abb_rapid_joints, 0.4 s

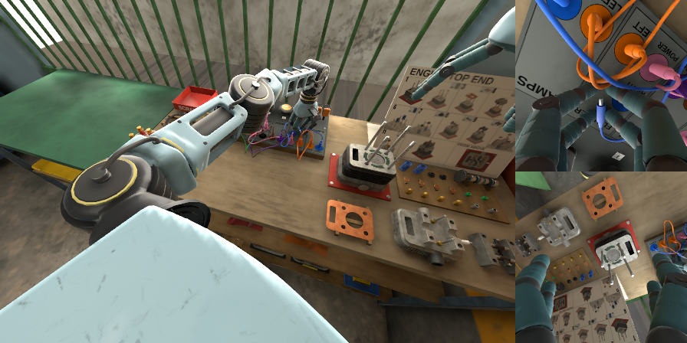R joints 126 -11 -127 24 -37 107 122, 547 -25 1171, 0 0 -100, 0 100 0, 112, tips 19 -66 131, 19 66 131, -19 66 131, -19 -66 131. L joints 88 18 -111 22 -70 81 152, 643 303 861, 0 -1 -100, -86 52 0, 9, tips 19 12 131, 19 -12 131, -19 -13 131, -19 13 131. Torso joints 652. Base. Head 43 54. Camera 107 50 1343, 43 40 -81, 68 -74 0
T_ROB_R: MoveAbsJ [126.2,-11.3,-127.0,24.3,-37.0,106.8,121.6], vmax, fine, tool0;
T_ROB_R: g_MoveTo 111.7;
T_ROB_R: Set_thumb [18.6,-65.9,131.2];
T_ROB_R: Set_index [18.6,65.7,131.2];
T_ROB_R: Set_middle [-18.6,65.7,131.2];
T_ROB_R: Set_ring [-18.6,-65.7,131.2];
T_ROB_L: MoveAbsJ [88.4,17.9,-110.6,22.4,-70.5,80.5,152.1], vmax, fine, tool0;
T_ROB_L: g_MoveTo 8.5;
T_ROB_L: Set_thumb [18.9,12.5,131.2];
T_ROB_L: Set_index [18.6,-12.3,131.0];
T_ROB_L: Set_middle [-18.6,-13.3,131.1];
T_ROB_L: Set_ring [-18.6,12.7,130.8];
Set_torso [652.4];
Set_base [0.0,0.0,0.0];
Set_head [42.6,53.7];

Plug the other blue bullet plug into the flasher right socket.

T_ROB_R: MoveAbsJ [125.6,-12.1,-127.1,22.6,-37.2,107.4,121.1], vmax, fine, tool0;
T_ROB_L: MoveAbsJ [87.7,17.0,-110.5,20.7,-70.3,80.7,151.3], vmax, fine, tool0;
T_ROB_L: g_MoveTo 0.0;
T_ROB_L: Set_thumb [18.9,4.9,131.1];
T_ROB_L: Set_index [18.6,-4.7,131.0];
T_ROB_L: Set_middle [-18.6,-11.5,131.3];
T_ROB_L: Set_ring [-18.6,12.0,131.6];
Set_base [0.0,-0.1,0.0];
